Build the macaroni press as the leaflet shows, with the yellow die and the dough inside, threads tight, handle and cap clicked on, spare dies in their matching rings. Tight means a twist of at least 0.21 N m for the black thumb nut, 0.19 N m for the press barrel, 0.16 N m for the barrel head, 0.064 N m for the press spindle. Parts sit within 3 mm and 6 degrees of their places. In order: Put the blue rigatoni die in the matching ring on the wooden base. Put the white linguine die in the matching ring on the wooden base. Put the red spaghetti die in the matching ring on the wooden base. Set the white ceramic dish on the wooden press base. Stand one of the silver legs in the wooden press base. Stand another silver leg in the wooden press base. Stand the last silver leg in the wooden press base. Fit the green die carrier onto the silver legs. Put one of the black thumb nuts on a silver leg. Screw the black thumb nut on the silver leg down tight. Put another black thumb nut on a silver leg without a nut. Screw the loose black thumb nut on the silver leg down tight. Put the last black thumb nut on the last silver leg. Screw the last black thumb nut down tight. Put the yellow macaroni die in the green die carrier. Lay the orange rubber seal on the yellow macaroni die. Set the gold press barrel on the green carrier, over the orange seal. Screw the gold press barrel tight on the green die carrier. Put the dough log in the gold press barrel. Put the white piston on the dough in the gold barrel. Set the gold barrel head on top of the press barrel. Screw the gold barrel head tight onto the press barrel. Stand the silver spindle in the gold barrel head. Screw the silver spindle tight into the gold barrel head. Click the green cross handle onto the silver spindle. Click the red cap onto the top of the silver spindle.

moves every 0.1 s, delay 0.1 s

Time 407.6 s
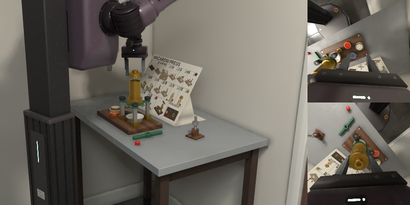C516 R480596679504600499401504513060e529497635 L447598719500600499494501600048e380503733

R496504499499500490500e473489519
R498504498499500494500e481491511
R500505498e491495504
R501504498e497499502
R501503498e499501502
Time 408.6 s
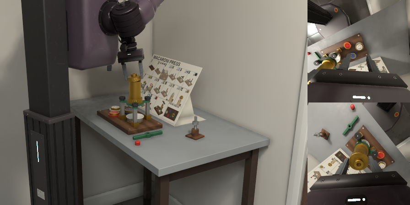C516 R479600679516599497402516513060e518493642 L447598719500600499494501600048e380502733

R502499498501500504500
R502500498501500505500
R502501498501500507500e518511489
R502501498501501508500
R502501498501500507500
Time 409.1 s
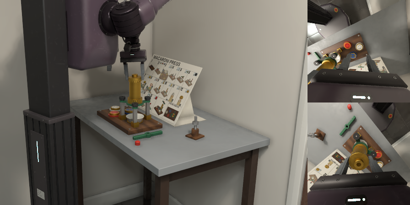C516 R480601679506600499401506513060e525496638 L447598719500600499494501600048e380502733

R501500498501500504500
R500500498
R500500499
R500500499
R499500499
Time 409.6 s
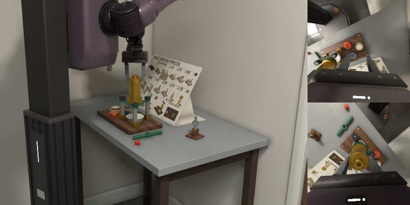C516 R480602679500600499401500513060e529498635 L447598719500600499494501600048e380503733

R499500498
R500500498
R500500499
hold
hold
R500500499500521500500
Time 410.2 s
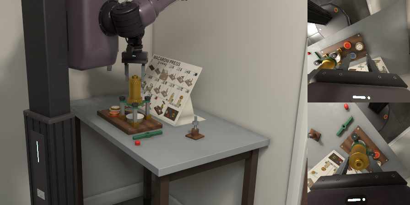C516 R479602679500600500401500513060e529499636 L447598719500600499494501600048e380503733

R500500499500542500500
R500500499500549500500
R500500499500550500500
R500500499500550500500e504510501
R501499499500550500500e502505500
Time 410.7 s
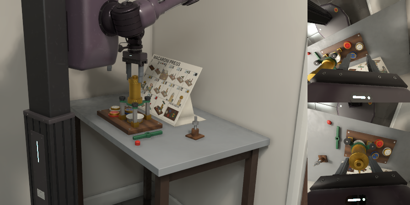C516 R479602679500600500432500573060e531504636 L447598719500600499494501600048e380503733

R501499498500549500500e499498500
R501499498500549499500
R501499498500550499500e500503501
R501499498500550500500e498497500
R501499498500549500500
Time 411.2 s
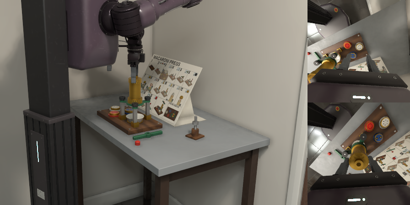C516 R479602680500600500519500598060e532506636 L447598719500600499494501600048e380502733

R501499498500549500500e499499501
R501499498500550500500e497496501
R501499497500550500500
R501499497500550500500e502507500
R501500497500546500510e500503501
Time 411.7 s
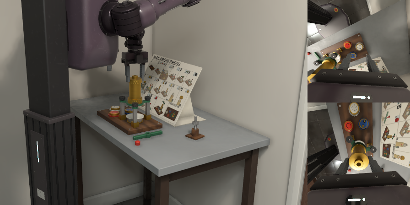C516 R479603680500600500591500542060e532506636 L447598719500600499494501600048e380503733

R500499497500529500500
hold
hold
R500499498
hold
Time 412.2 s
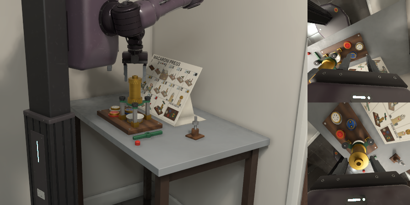C516 R480602679500600500600500499070e532506635 L447598719500600499494501600048e380502733

R500500499500496500500
R500500499500479500500
R499499499500460500500e495489501
R499499498500451500500
R500499498500449500500
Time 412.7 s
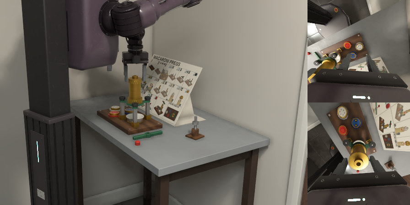C516 R479603680500600500595500530070e531504636 L447598719500600499494501600048e380502733

R500500498500449500500e494488500
R500499498501449500500
R500499498500450500500
R500499498500450500500e492488501
R500500499500449500500
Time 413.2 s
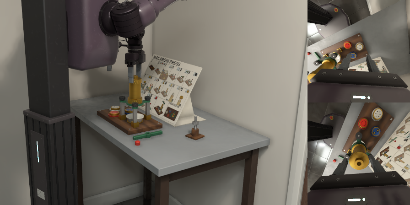C516 R479602679500600500530500595070e528498636 L447598719500600499494501600048e380503733

R500499498500449500500
R500499498501450500500e492488500
R500499498501450500500
R500499498500449500500
R501499499500449500500e489488500
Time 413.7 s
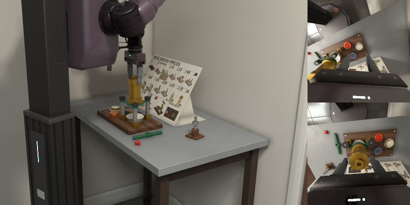C516 R479602679500600500439500579070e524491636 L447598719500600499494501600048e380502733

R500499499500450500500
R500499499500450500500
R500500498500449500500e488488500
R501500499500449500500
R500499499500450500500
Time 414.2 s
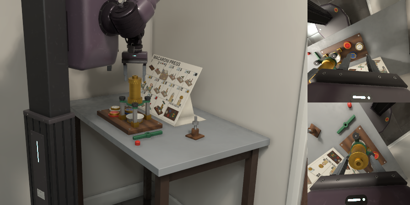C516 R479602679500600500400500494070e517484636 L447598719500600499494501600048e380503733

R500499499500450501500
R500499498500449501500e486488500
R500499498500449500500
R500499499500450500500
R500500499500449500500
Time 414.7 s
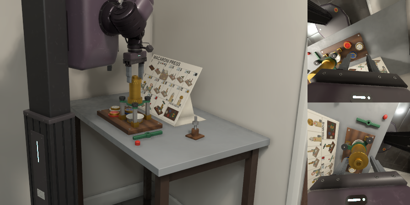C516 R480602679500600500447500415070e510477635 L447598719500600499494501600048e380502733

R500499499501449500500e483491500
R500499498500450500500e489495500
R500499498500450500500e495499501
R500499499500453501500
R500499499500471500500
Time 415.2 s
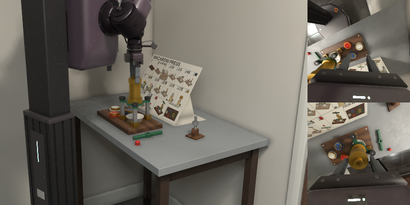C516 R479602679500600500540500408070e503474635 L447598719500600499494501600048e380503733

R500500499500490500500
hold
R500499498500500500460
R500499498500500500460
R500499499500500500460
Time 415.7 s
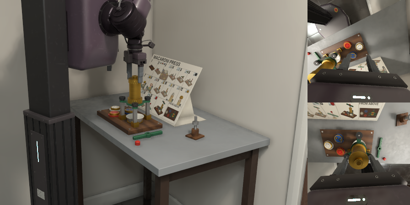C516 R479602679500600500562500422070e501473635 L447598719500600499494501600048e380502733

hold
R500500498500500500460
R501500498500500500490
R500500498500500500490
R500500498500500500490
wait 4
R500500499500522500500
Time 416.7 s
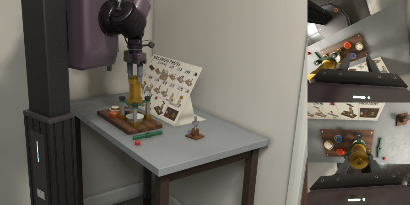C516 R479602679500600500562500422059e501473635 L447598719500600499494501600048e380502733

R500500499500543500500
R501500498500550500500
R501500498500551500500
R501500498500551500500e514510501
R501500498500551500500
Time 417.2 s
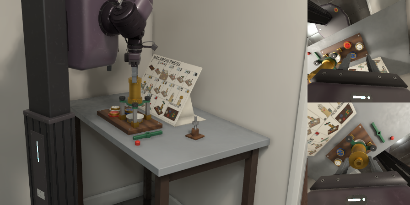C516 R479602680500600500487500401059e509477635 L447598719500600499494501600048e380502733

R501500498500550500500
R501500498500550500500
R500500498500551500500
R500500497500551500500e511512502
R500500497500550500500
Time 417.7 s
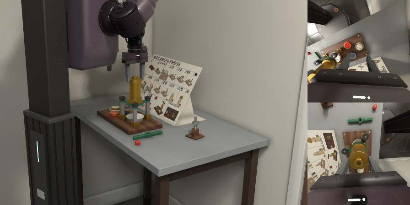C516 R479602680500600500411500454059e517483635 L447598719500600499494501600048e380502733

R500500497500551500500
R500500497500551500500
R500500497500550500500e508512501
R500500497500550500500
R499500497500551500500
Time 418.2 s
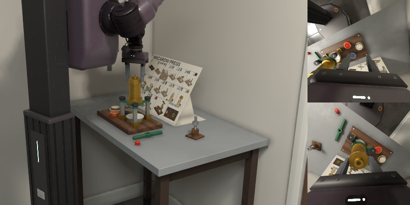C516 R480602680500600500411500546059e523490635 L447598719500600499494501600048e380502733

R499500497500551500500
R499500497500550500500e506512502
R499500498500550500500
R499500498500551500500
R499500498500551500500e506512501
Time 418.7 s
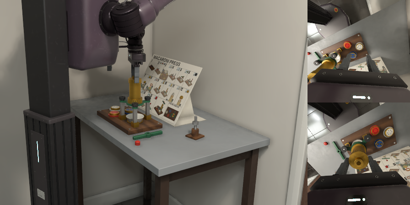C516 R480602680500600500488500599059e528497635 L447598719500600499494501600048e380502733

R499500498500550500500
R499500498500550500500
R499500498500551500500e505512501
R499500498500551500500
R499500499500551500500
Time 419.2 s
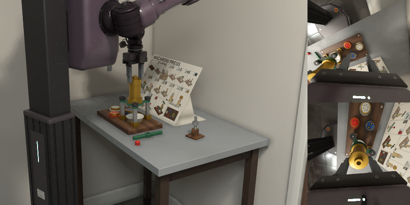C516 R480603679500600500574500567059e531503636 L447598719500600499494501600048e380503733

R499500499500550500500e501500500
R499500499501547500510e498495500
R500500499501529500500
R500499499500510500500
hold
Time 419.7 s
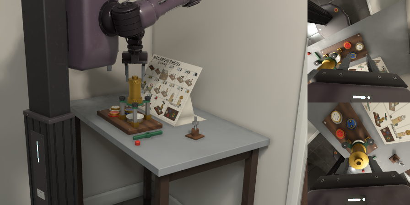C516 R479603679500600500600500499059e532505636 L447598719500600499494501600048e380503733

hold
hold
R500500498501497500500
R500500498500479500500
R500499499500459500500e497491500
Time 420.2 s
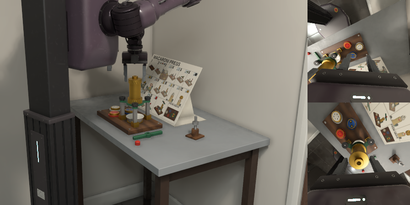C516 R479603679500600500600500505069e532505636 L447598719500600499494501600048e380503733

R500499499500451500500
R500499499500450500500e495488500
R500500499500449500500
R500500498500449500500e493487500
R500499498500449500500
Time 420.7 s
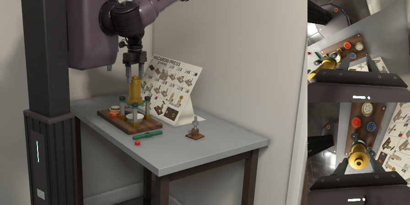C516 R479603679500600500556500583069e529499636 L447598719500600499494501600048e380502733

R500499499500450500500
R500499499500450500500e493488500
R500499498500449500500
R500499498500449500500e491487500
R500500498500449500500
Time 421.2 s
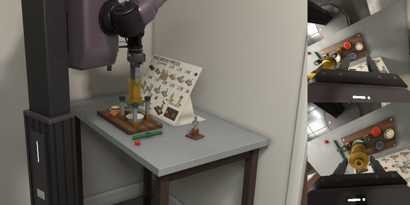C516 R479603679500600500463501593069e525492636 L447598719500600499494501600048e380502733

R500500499500450501500
R500499499500450501500e490488500
R501499499501449500500
R500499499501449500500
R499499499500450500500e487489500
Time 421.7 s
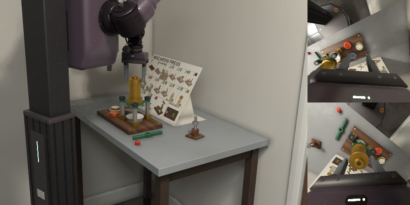C516 R480603679500600500403500523069e519485636 L447598719500600499494501600048e380502733

R500500498500450500500
R500500498500449500500
R500499498500450500500e485488501
R500499499500450500500
R500499499500449500500
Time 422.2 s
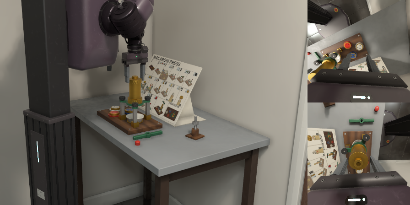C516 R479603679501600500425500434069e512479636 L447598719500600499494501600048e380502733

R500500499500450500500
R500499499500450500500e483491500
R500499498500449500500e489494500
R500499498500449500500e496498501
R501500499500449501500e500501501
